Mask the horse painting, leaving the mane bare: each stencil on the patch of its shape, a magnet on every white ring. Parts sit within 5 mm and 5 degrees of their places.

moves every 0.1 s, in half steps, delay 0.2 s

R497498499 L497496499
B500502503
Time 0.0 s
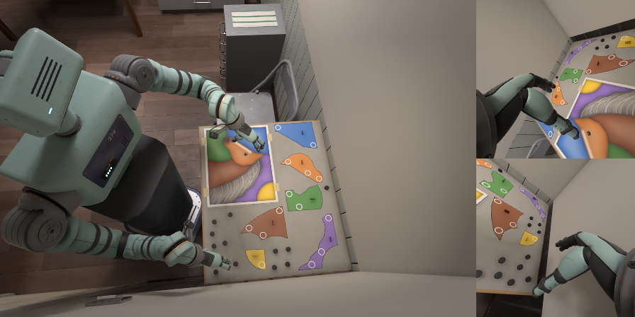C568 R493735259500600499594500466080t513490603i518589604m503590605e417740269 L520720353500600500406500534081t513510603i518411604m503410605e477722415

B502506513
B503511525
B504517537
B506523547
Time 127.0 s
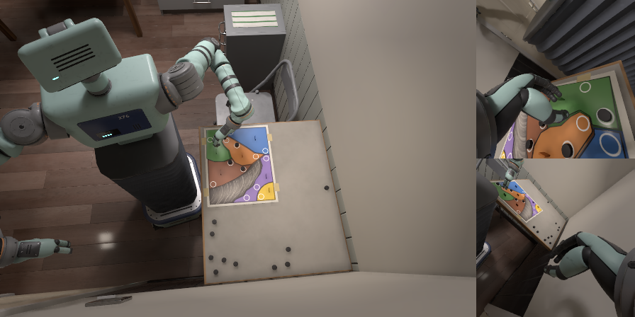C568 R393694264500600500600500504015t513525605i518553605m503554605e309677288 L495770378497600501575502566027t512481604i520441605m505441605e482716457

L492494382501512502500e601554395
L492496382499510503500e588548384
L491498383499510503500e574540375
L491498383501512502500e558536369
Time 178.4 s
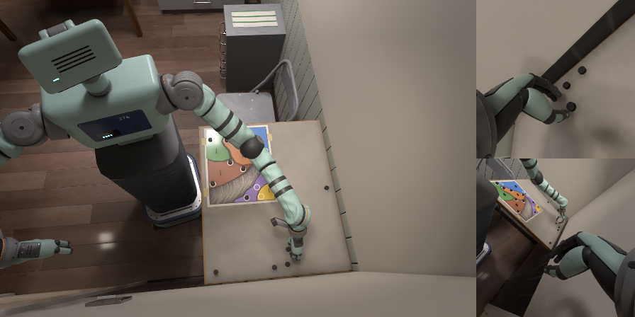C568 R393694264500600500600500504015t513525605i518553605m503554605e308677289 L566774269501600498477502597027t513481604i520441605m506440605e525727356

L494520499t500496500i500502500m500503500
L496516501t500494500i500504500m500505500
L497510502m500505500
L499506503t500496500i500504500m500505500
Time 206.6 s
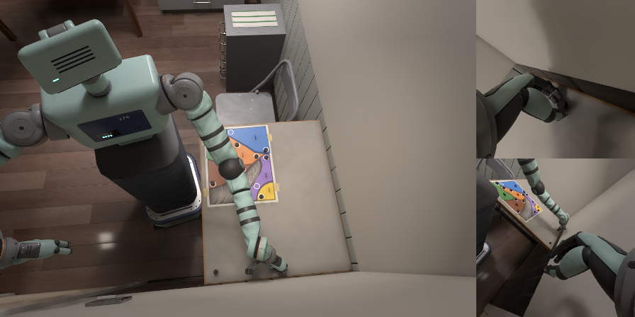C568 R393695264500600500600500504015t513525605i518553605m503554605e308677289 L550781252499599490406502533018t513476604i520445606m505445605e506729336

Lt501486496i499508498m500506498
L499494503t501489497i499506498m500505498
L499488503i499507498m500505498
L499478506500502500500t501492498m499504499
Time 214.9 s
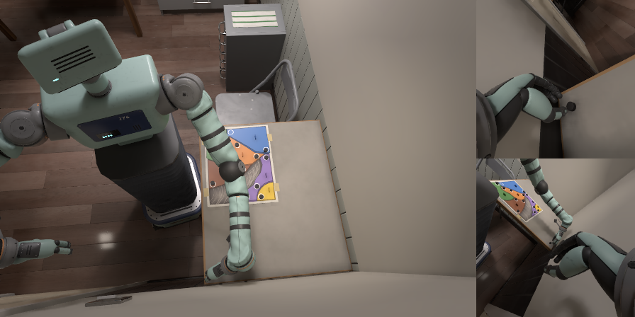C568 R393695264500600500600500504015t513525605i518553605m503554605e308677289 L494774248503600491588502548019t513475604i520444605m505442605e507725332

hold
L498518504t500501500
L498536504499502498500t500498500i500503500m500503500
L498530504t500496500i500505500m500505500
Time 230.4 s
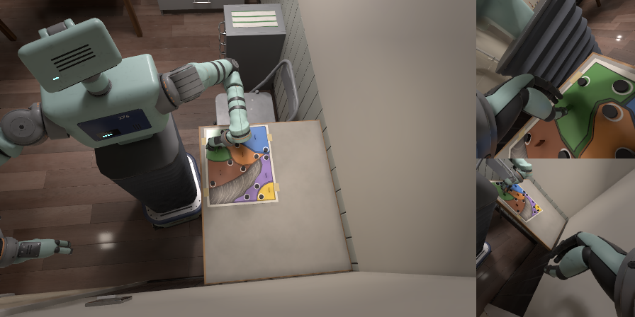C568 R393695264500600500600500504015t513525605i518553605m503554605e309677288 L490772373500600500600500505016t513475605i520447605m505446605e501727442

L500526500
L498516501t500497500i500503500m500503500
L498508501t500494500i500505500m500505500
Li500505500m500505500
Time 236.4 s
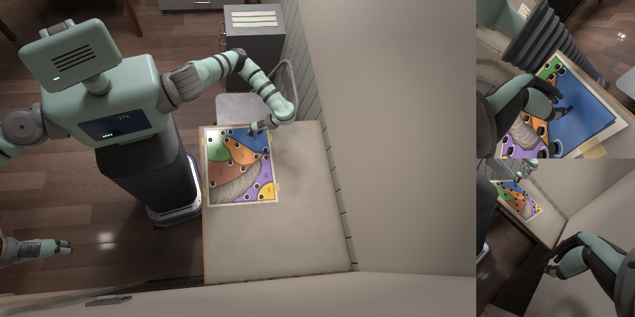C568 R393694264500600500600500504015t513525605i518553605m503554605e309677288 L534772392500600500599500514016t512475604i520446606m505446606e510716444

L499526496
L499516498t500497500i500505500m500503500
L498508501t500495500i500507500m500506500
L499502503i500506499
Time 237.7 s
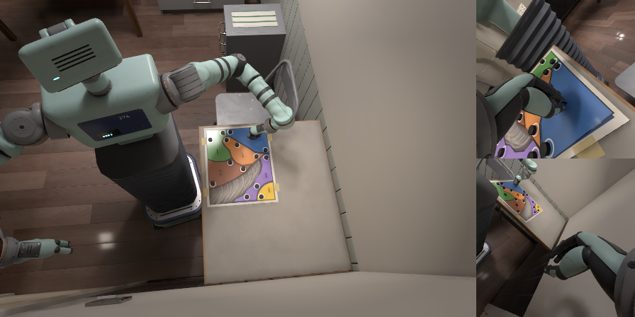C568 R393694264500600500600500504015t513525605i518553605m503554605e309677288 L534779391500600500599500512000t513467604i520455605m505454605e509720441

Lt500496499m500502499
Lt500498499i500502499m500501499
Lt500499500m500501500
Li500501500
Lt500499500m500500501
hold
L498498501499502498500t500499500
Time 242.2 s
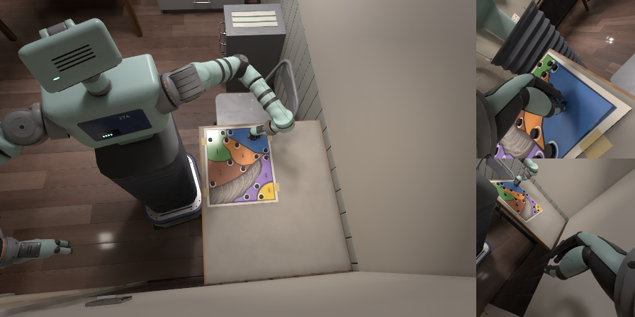C568 R393694264500600500600500504015t513525605i518553605m503554605e309677288 L534779390500600500600500502003t513469605i521453605m504454605e512720440

Lt500506500i500493500m500494500
hold
L498494501m501496500
L498490501
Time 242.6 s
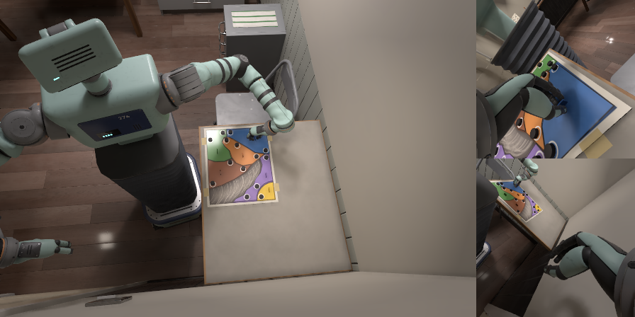C568 R393695264500600500600500504015t513525605i518553605m503554605e309677288 L534779390500600500600500502011t513473605i521449605m504449605e512720440

L498484501i499500500
L498474501
L498464501t500505500i500495500m500495500
L498454501t500511500i500489500m500489500e508474509
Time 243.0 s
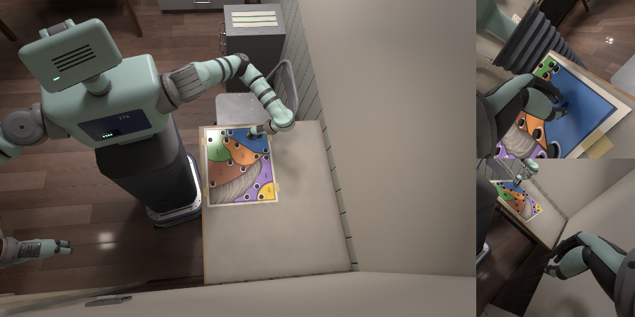C568 R393695264500600500600500504015t513525605i518553605m503554605e309677288 L534777390500600500600500502016t513475605i520446605m505447605e512718440

L500456500500498500500t500515500i500485500m500484500
L503468498500492500500t500518500i500483500m500482500
L508468490498484501500t500518500i500482500m500482500
L512458485498478501500t500519499i500482499m500482500
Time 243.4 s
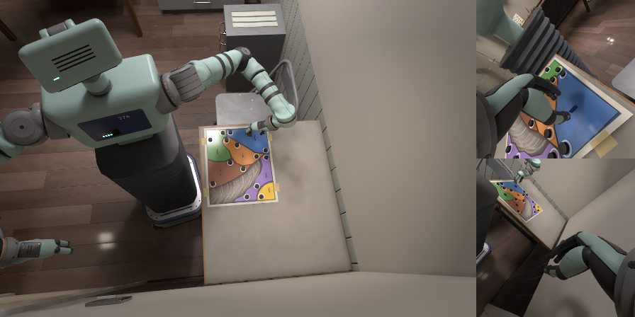C568 R393695264500600500600500504015t513525605i518553605m503554605e309677288 L534768390500600500600500503041t513487605i520434606m505434605e514713443

L516446482500472500500t500515498i500489499m500485500
L519436478500466500500i500493499m500491500
L521426474500462500500i500496499
L524420472500462500500
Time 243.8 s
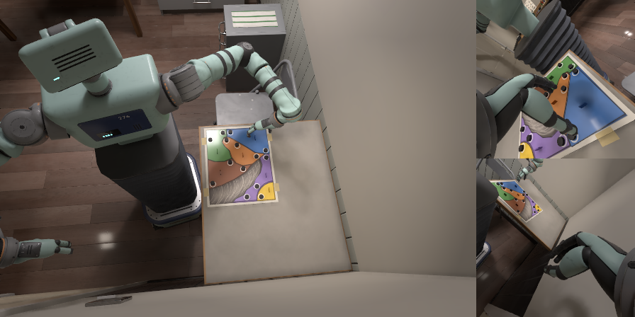C568 R393694264500600500600500504015t513525605i518553605m503554605e309677288 L537758386500600500597500522081t513508604i520414605m506412605e516707443

L524418472500462500500t500501500e513466498
L523418470500462500500
L523418470498462501500
L526420470498462501500e509478496
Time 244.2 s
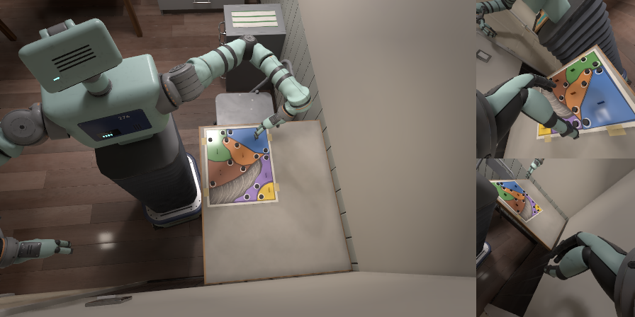C568 R393695264500600500600500504015t513525605i518553605m503554605e309677288 L543741379500600500587500550081t513511603i520411604m506410605e519698444

L523426473500464500500e510494490
L517438479500470500500e509496492
L513452484499478498500e507498493
L508466490500484500500e504506495
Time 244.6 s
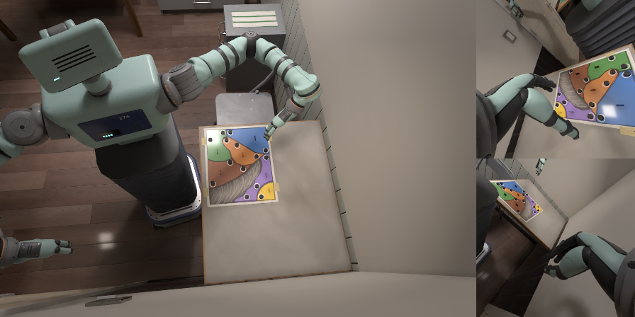C568 R393694264500600500600500504015t513525605i518553605m503554605e309677288 L548725373500600500570500572081t513511603i520411604m506410605e522693442

L504480495500490500500
L502490499
hold
hold
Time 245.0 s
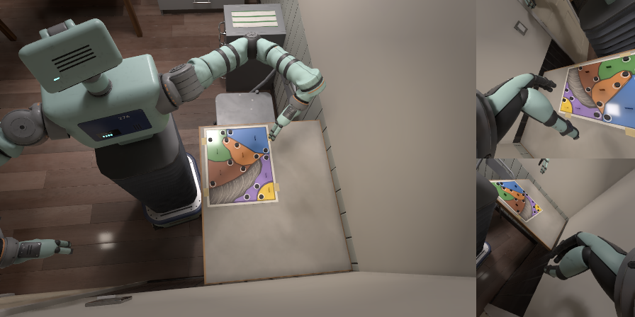C568 R393694264500600500600500504015t513525605i518553605m503554605e309677288 L550719371500600500562500579081t513511603i520411604m506410605e523693441

hold
hold
hold
hold
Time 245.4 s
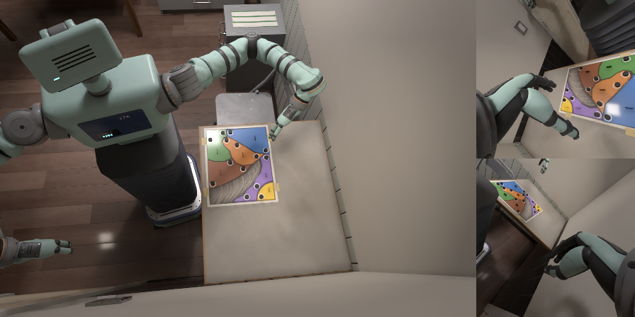C568 R393695264500600500600500504015t513525605i518553605m503554605e309677288 L550719371500600500562500579081t513511603i520411604m506410605e523693441

hold
hold
hold
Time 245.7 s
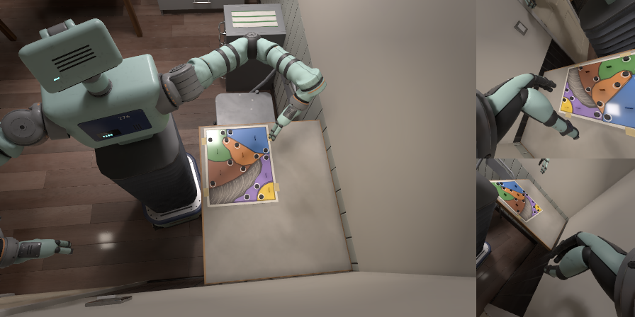C568 R393695264500600500600500504015t513525605i518553605m503554605e309677288 L550719371500600500562500578081t513511603i520411604m506410605e523693441

hold
hold
hold
hold
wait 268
done
